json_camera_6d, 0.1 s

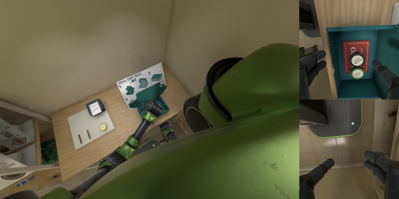R 156 375 984, 0 46 89, -52 -76 40, 60, tips 0 -39 145, 12 38 146, -12 38 146. L 2 102 860, 0 45 89, -39 -82 42, 93, tips 0 56 145, 12 -55 147, -12 -54 147. Base. Camera 1750, 0 -46 -89
{"right": {"position": [0.156, 0.375, 0.984], "rotation": [-0.857, 0.459, -0.236, -0.516, -0.760, 0.396], "gripper": 0.060, "thumb": [0.000, -0.039, 0.145], "index": [0.012, 0.038, 0.146], "middle": [-0.012, 0.038, 0.146]}, "left": {"position": [0.002, 0.102, 0.860], "rotation": [-0.920, 0.352, -0.175, -0.393, -0.820, 0.416], "gripper": 0.093, "thumb": [0.000, 0.056, 0.145], "index": [0.012, -0.055, 0.147], "middle": [-0.012, -0.054, 0.147]}, "base": [0.000, 0.000, 0.000]}

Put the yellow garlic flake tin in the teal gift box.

{"right": {"position": [0.156, 0.375, 0.984], "rotation": [-0.857, 0.460, -0.235, -0.516, -0.760, 0.395], "gripper": 0.060, "thumb": [0.000, -0.039, 0.145], "index": [0.012, 0.038, 0.146], "middle": [-0.012, 0.038, 0.146]}, "left": {"position": [-0.049, 0.141, 0.837], "rotation": [-0.808, 0.524, -0.270, -0.590, -0.717, 0.372], "gripper": 0.094, "thumb": [0.000, 0.056, 0.145], "index": [0.012, -0.055, 0.147], "middle": [-0.012, -0.055, 0.147]}, "base": [0.000, 0.000, 0.000]}
